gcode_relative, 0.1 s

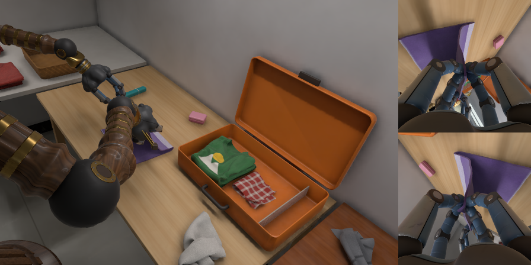R 705 -58 137, 53 43 -73, -67 74 -5, 5, tips 0 -13 175, 10 3 174, -1 11 175, -11 -4 174. L 712 171 137, 51 -45 -73, 71 70 6, 5, tips 0 13 175, 11 -1 174, 1 -12 175, -12 4 174. Base. Camera 242 -866 850, 53 59 -61, 78 -62 8

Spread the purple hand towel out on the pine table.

T1 G91 G1 X-6.0 Y-0.2 Z-7.3 A-0.3 B-0.5 C-0.5 S0.0
T2 G91 G1 X-6.3 Y-0.3 Z-7.4 A0.3 B-0.8 C0.3 S0.6
